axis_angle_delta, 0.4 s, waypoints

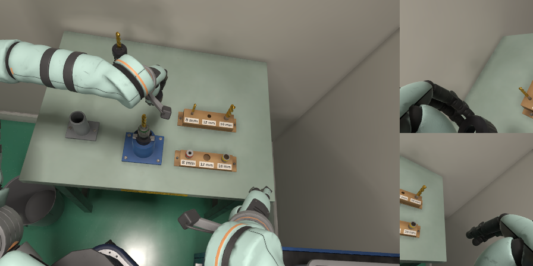R 423 -74 356, 0 0 -100, 100 0 0, 81, tips 13 -10 103, 18 89 104, 3 90 105. L 529 242 261, 2 0 -100, -94 -35 -1, 35, tips 12 -15 104, 18 -62 105, 3 -62 105. Base. Camera 250 -2 875, 41 14 -90, 66 -73 18

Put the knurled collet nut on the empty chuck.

right position: 0.0 0.0 0.0
left position: -5.0 -1.6 0.7; rotation: 0.00 0.13 0.99 4.3; gripper: 2.0; thumb: 0.1 -2.1 -0.5; index: -0.1 1.4 -0.3; middle: 0.1 0.8 -0.2
base: 0.0 0.0 0.0
